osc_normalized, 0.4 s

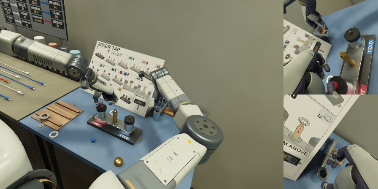R 718 -147 83, -10 1 -100, 98 -16 -10, 40, tips 15 20 124, 24 75 125, 6 74 125, -10 40 67, -21 39 60. L 548 62 102, 1 0 -100, -70 71 -1, 13, tips 15 -28 102, 17 -68 107, 6 -43 74, -10 -40 66, -22 -40 59. Base. Camera 38 -308 576, 79 31 -53, 43 -90 12

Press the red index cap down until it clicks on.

[0.026, -0.008, -0.012, 0.002, 0.008, 0.000, 0.17, 0.000, 0.000, 0.000, 0.000, 0.000, 0.000, 0.000, 0.000, 0.000, 0.000, 0.000, 0.000, 0.000, 0.000, 0.000, 0.000, 0.005, 0.027, 0.000, 0.000, 0.000, 0.64, 0.007, 0.014, 0.008, 0.000, 0.000, 0.000, 0.000, 0.000, 0.000, 0.000, 0.000, 0.000, 0.000, 0.000, 0.000, 0.000, 0.000, 0.000]
